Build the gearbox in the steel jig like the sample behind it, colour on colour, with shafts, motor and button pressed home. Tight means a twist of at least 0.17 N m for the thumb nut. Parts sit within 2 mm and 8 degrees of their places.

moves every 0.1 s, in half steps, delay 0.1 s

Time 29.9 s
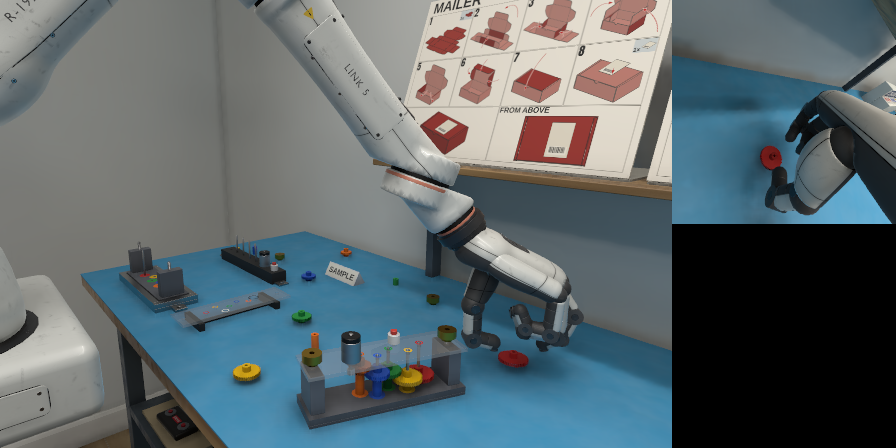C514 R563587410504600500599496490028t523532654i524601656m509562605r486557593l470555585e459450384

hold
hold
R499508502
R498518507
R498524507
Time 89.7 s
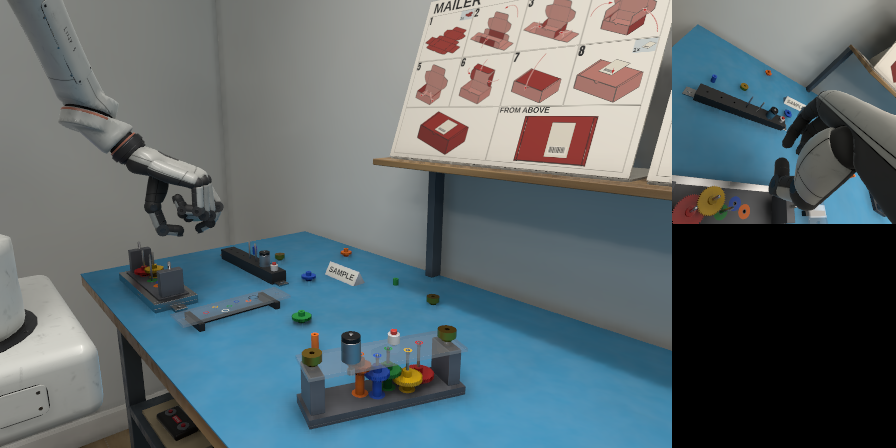C514 R428565489509600500595492531008t524546654i525588656m509561603r486557590l470556583e397432398

R611510501501526498500r500500503l500500501
R608510500502526499500
R608510500502526499500
R609512502499526498500r500500501
R609514502499526498500
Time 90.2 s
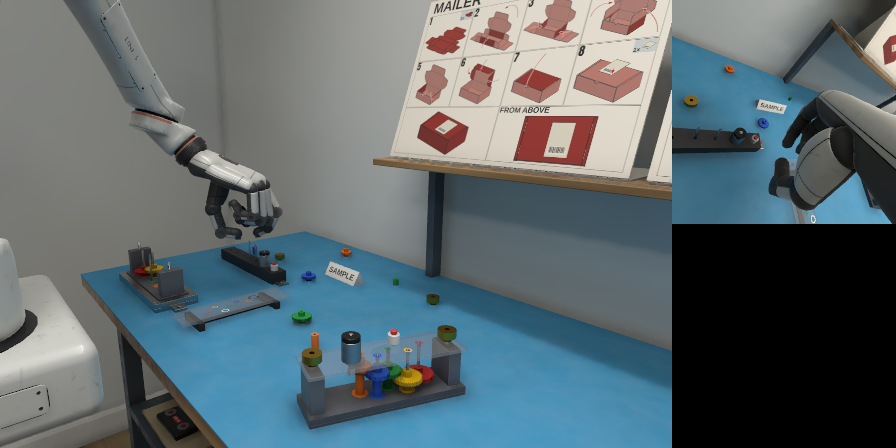C514 R457567490507600498599493508008t524546654i525588656m509562605r486557593l470556584e406436406

R606514500501526498500
R608514500501526498500
R606516500502524499500
R606518500502524499500
R606518500503526497500
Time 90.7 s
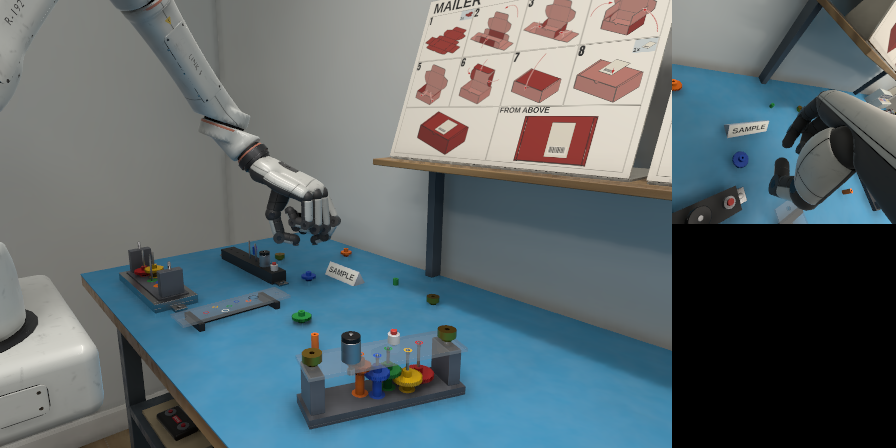C514 R485572491505600497599494485008t524546654i525588656m509562605r486557594l470556584e418444415

R604520501503526497500
R604522501501526498500
R604524499501526498500
R602528500501524498500
R596536499501524498500
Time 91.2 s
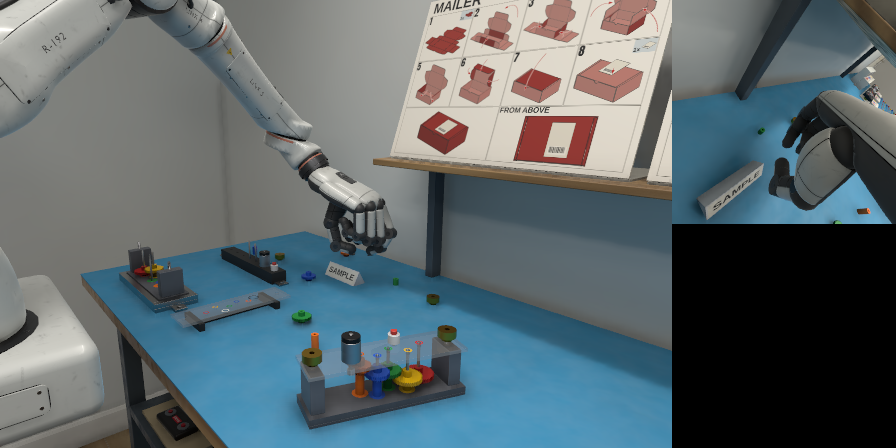C514 R514578492505600496592494461008t524546654i525588656m509562605r486557594l470556584e433459425

R581540499502522499500
R552540500501514498500
R523536500501508498500
R504522499
hold
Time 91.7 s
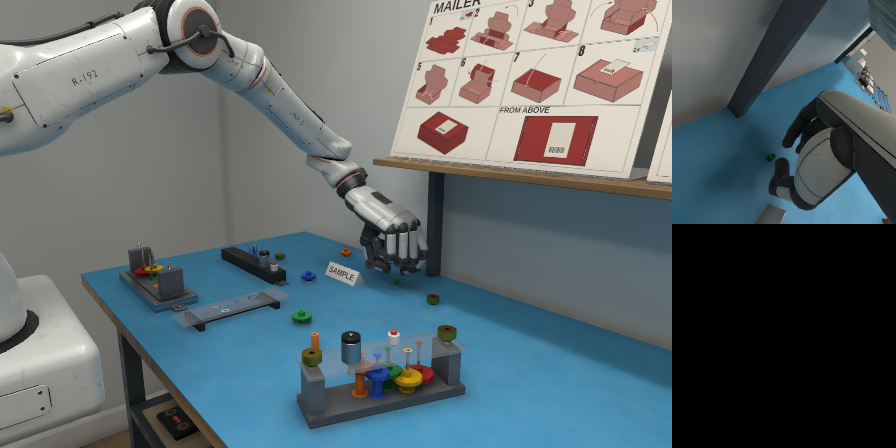C514 R528588492503600496585495448008t524546654i525588656m509562605r486557594l470556584e445477431

hold
hold
R503510503
R504522507501500498500
R504526505
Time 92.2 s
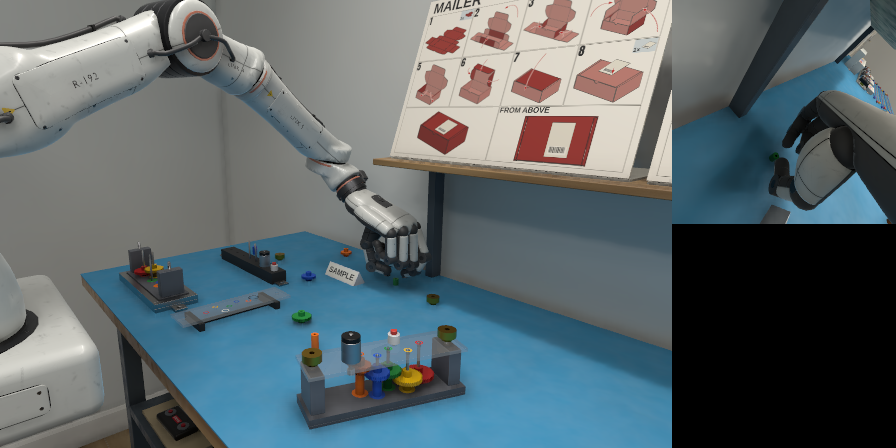C514 R529590493504600496585494448008t524546654i525588656m509562605r486557594l470556584e445478431

R501520502
hold
R499500498
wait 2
Rt500505500i500495500
hold
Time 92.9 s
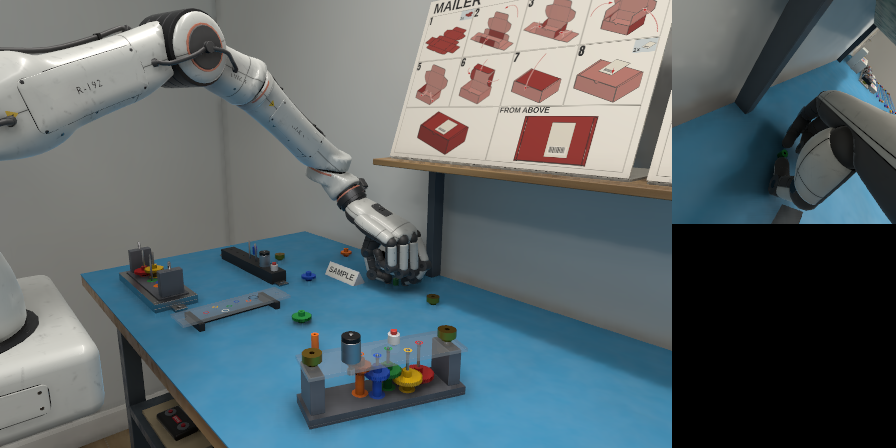C514 R529594494505600497585494448008t524546654i525588656m509562605r486557594l470556584e445481433

Ri500495500
Rt500502500i500495500
Rt500502500i500495500
Rt500503500i501495500
Rt500499500i500499499
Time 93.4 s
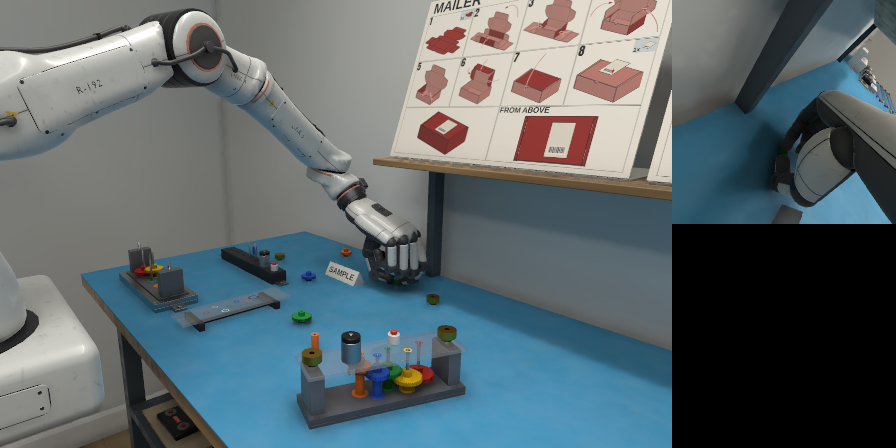C514 R529594494505600497585494448000t524551654i526581657m509562605r486557594l470556584e445481433

Rt501502499i501497498m500500498r500500498l501500498
Rt501504498i501495497m500499495r500500496l501501496
Rt501505497r500500496
R499488498t501506498i501494498m500500495r500500496l501501496
R499470498500498500500m500500495r500500496l501501497
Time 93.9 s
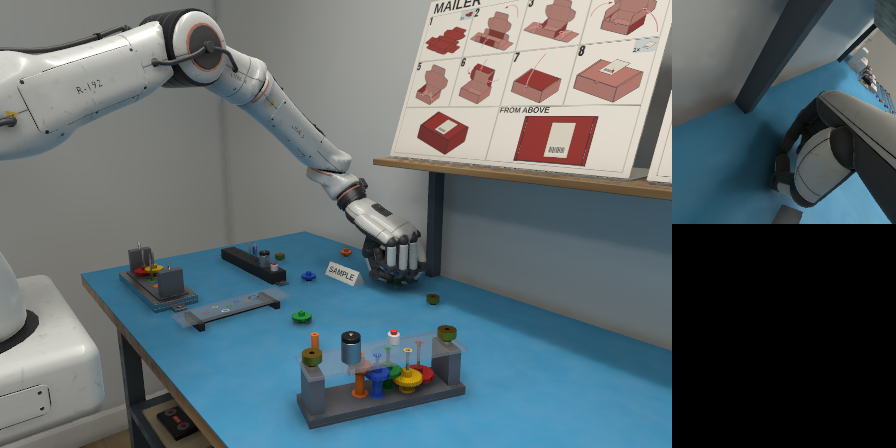C514 R529594494505600497585494448000t525551654i526579656m509561601r486557590l470557581e445481433

R482450497500494500500r500501496l500501497
R455436494500490500500m500500496r500501496l500500497
R427436494500486500500m500500496r500501496l500501497
R410446493500484500500
R400458492500484500500m500501496r499501497l500501497
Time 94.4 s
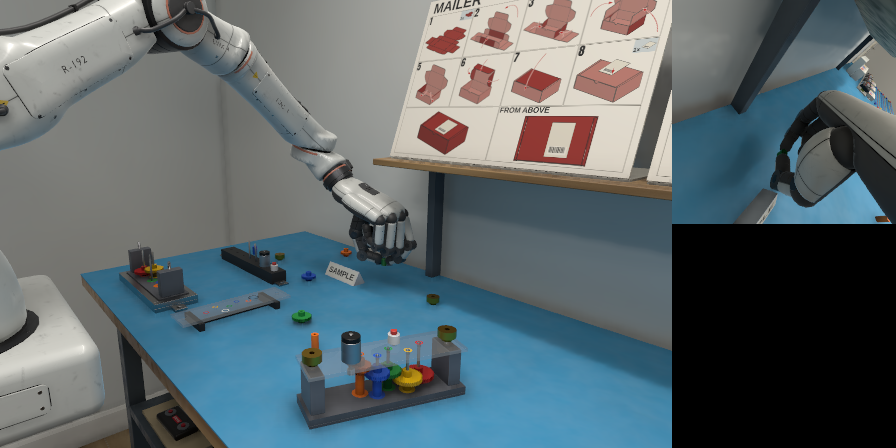C514 R521581494506600498589494455000t525552654i526579657m509562594r486558584l470558576e439467428

R395466491499484502500
R393470491499484502500m500501497r500502498l500501498
R394476493499484502500
R391478492499484502500m500501499r500502498
R391482492499482502500
